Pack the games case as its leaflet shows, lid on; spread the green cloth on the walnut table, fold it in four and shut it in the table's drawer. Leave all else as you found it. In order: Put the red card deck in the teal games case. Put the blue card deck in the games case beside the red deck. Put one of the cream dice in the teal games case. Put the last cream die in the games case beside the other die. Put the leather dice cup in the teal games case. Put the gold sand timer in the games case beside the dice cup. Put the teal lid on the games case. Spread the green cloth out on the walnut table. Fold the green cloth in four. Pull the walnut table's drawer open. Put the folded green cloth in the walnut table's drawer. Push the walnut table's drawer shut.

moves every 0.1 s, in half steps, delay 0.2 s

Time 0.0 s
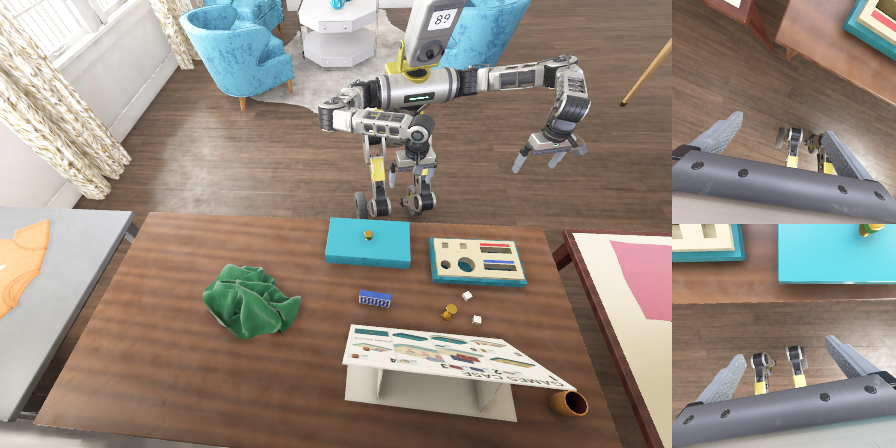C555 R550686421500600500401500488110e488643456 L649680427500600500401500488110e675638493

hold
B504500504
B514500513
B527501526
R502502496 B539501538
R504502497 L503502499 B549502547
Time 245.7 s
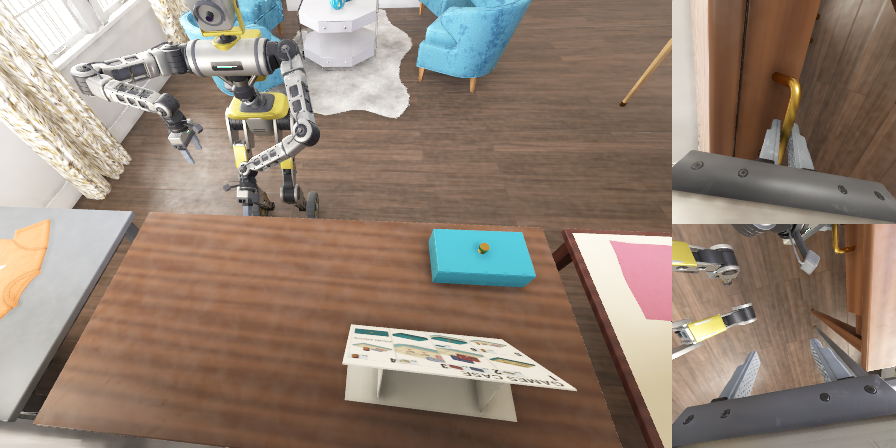C555 R351692473500600500491500400071e283624496 L394742425493560420505580560012e461676479

hold
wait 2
L498496481
L496496476
L497494474
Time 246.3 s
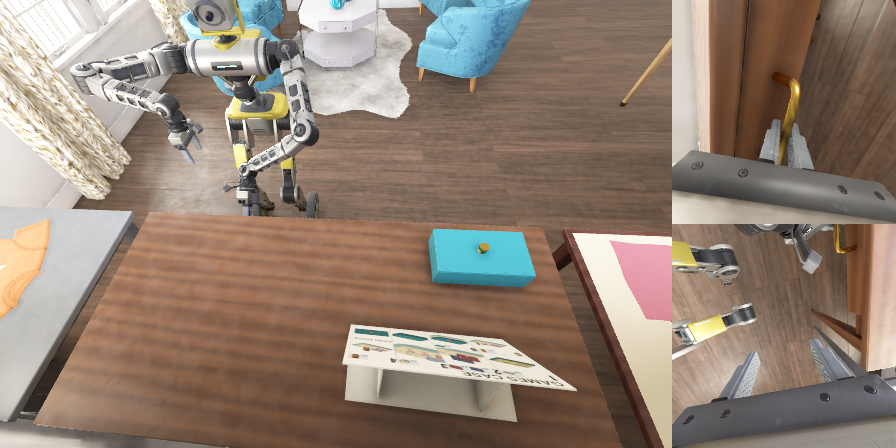C555 R351692473500600500491500400071e283623496 L394742424493560420505580559012e460675478

L497494474
L497496474
L497496474
L496494476496502500500
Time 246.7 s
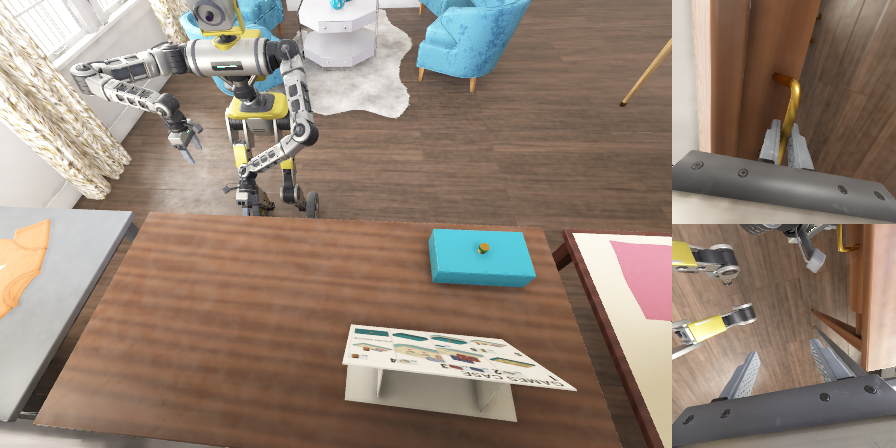C555 R351692473500600500491500400071e283623496 L394742422493560420505580559012e460674478

L496494476
L497494474
L497494474
L496494476
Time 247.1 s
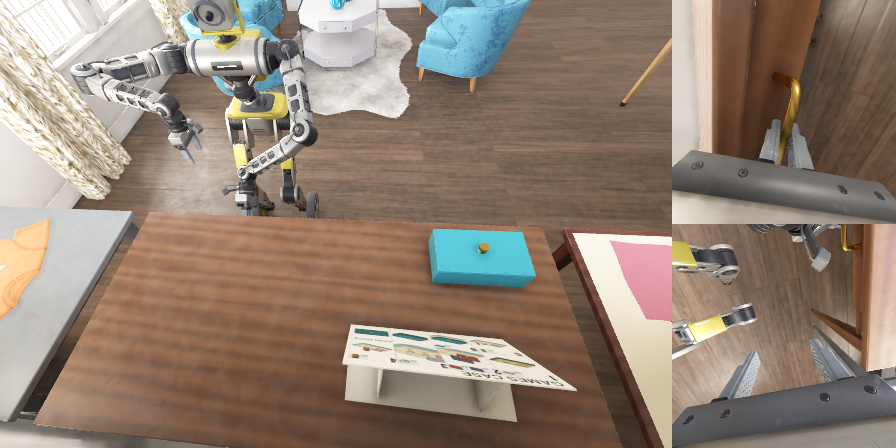C555 R351692473500600500491500400071e283623496 L394742420493559420505580559012e459674478

L496494476
L498494472
L497494470
L501502498500500500500
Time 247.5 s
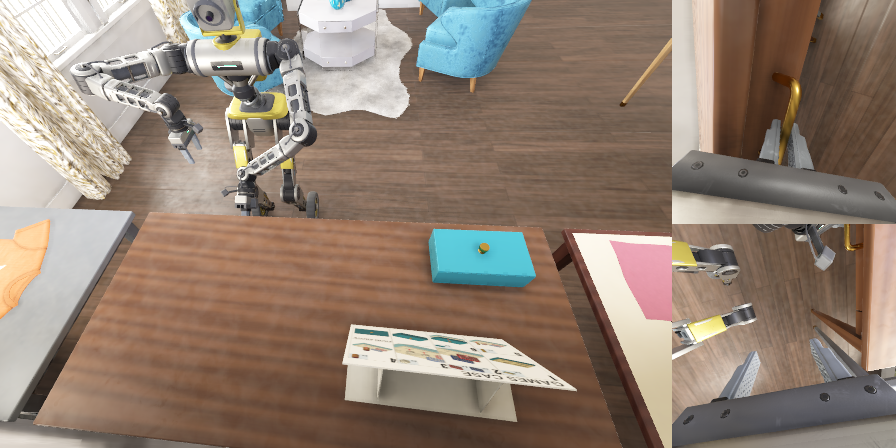C555 R351692473500600500491500400071e283623496 L394742418493559420505580559012e458674477

hold
hold
L499502497
hold
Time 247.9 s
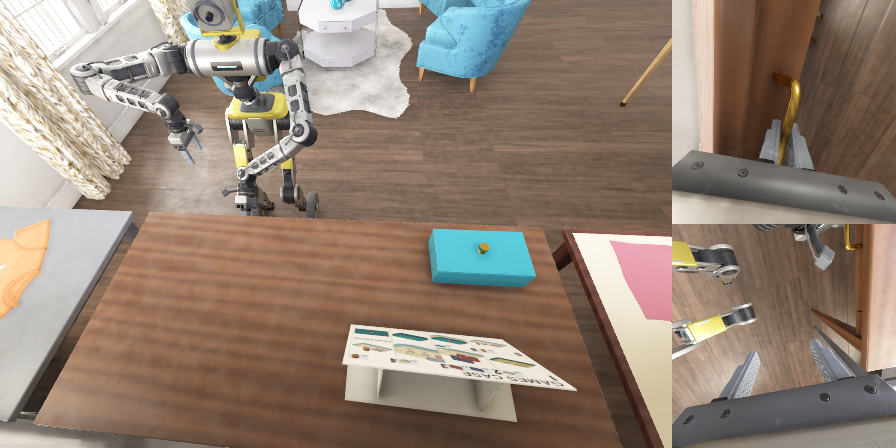C555 R350692473500600500491500400071e283623496 L393742418493559420505580559012e459674477

hold
L500500500
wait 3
L500500500500500500520
hold
hold
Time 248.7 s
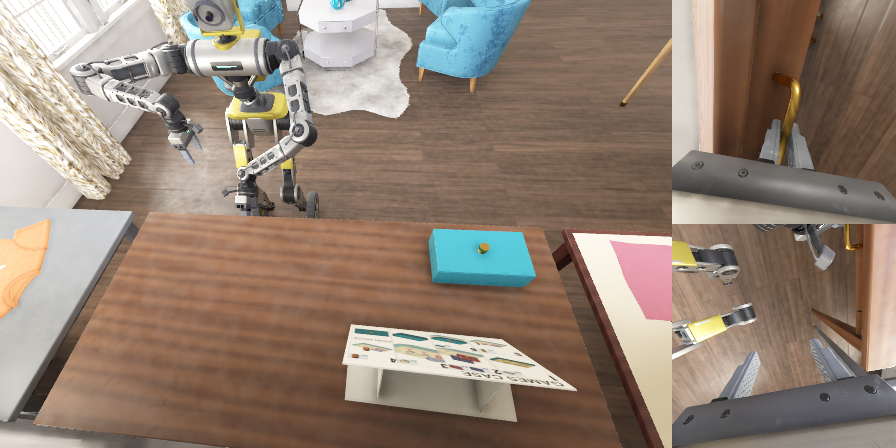C555 R350692473500600500491500400071e283623496 L393742418493559420505580559012e459674478

hold
L499498502
L501492512
L503482526
L503466544
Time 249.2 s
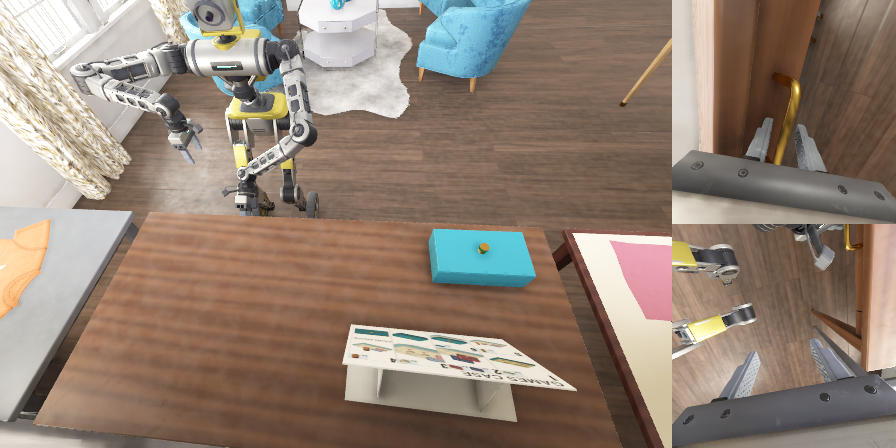C555 R350692473500600500491500400071e283623496 L393742418493559420505580559032e459674478

L505456558500500500510
L504450569
L505446576500500500514e522488500
L504448573
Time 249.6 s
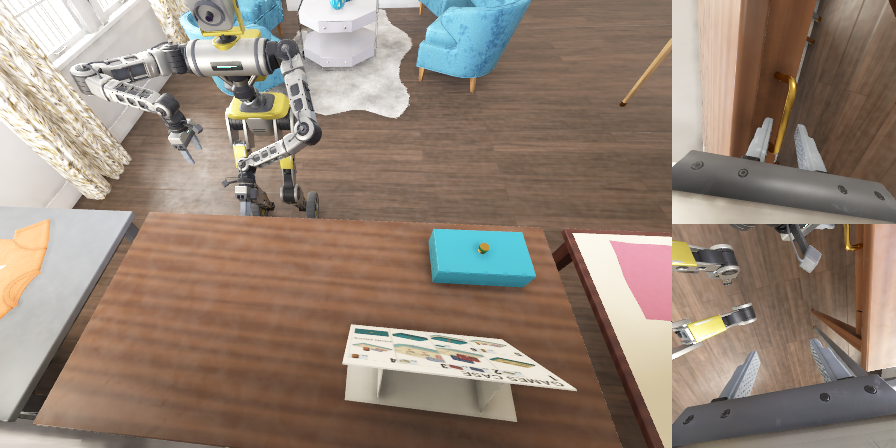C555 R350692473500600500491500400071e283623496 L394735428493560420505580559042e464673478

L505454565500498500504
L503468548
L503480530
hold
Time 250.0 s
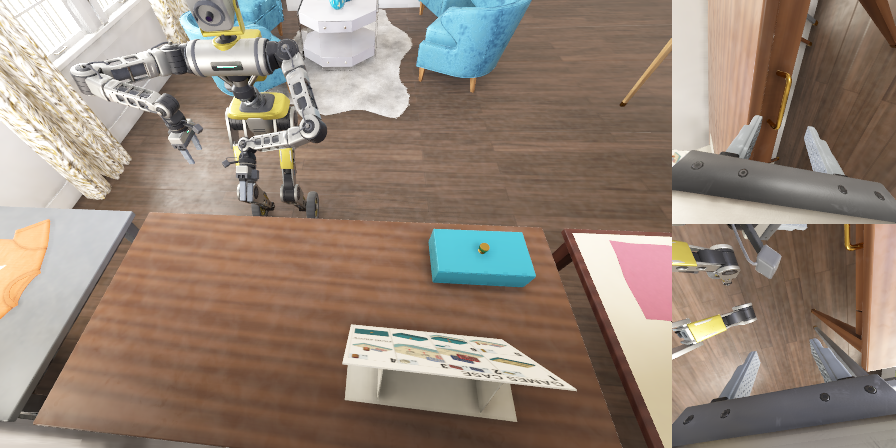C555 R350692473500600500491500400071e283624496 L396724443493560420505580560060e469671478

L501498503
hold
hold
hold
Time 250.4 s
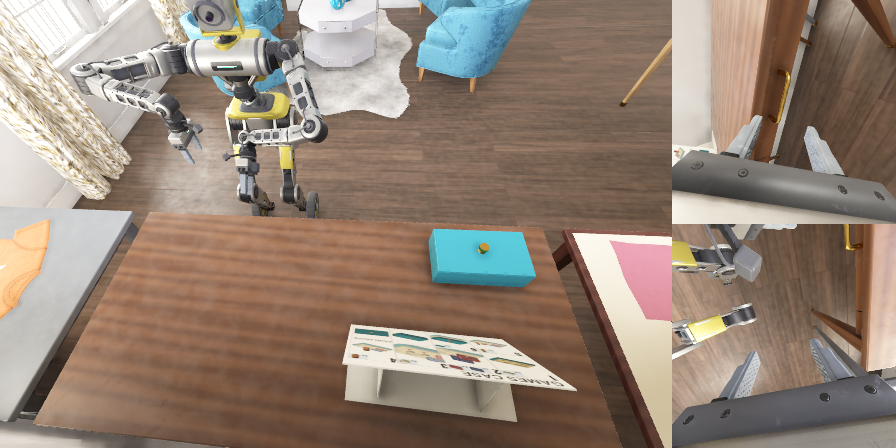C555 R350692473500600500491500400071e283623496 L396722447493560420505580559060e469672479

hold
hold
hold
hold
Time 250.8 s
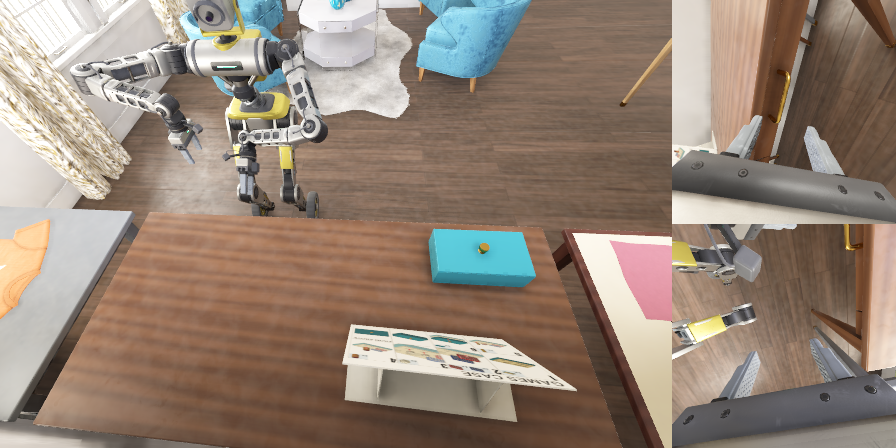C555 R350692473500600500491500400071e283623496 L396722447493560420505580559060e469672479

hold
hold
hold
hold
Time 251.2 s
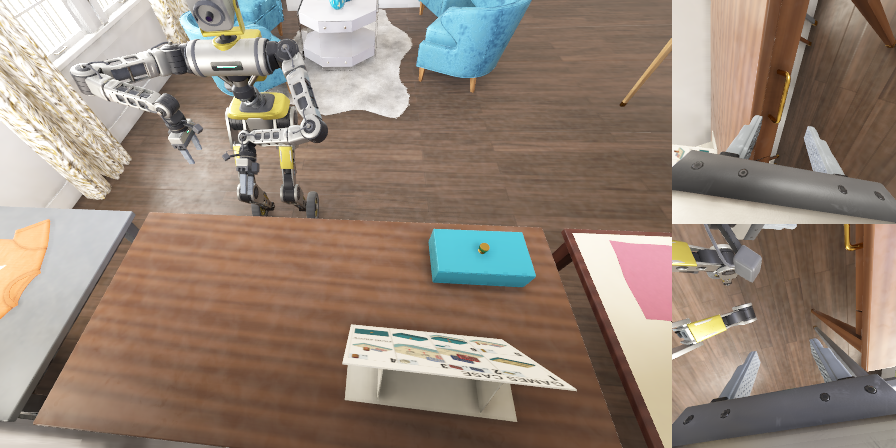C555 R350692473500600500491500400071e283623496 L396722447493560420505580559060e469672479

done
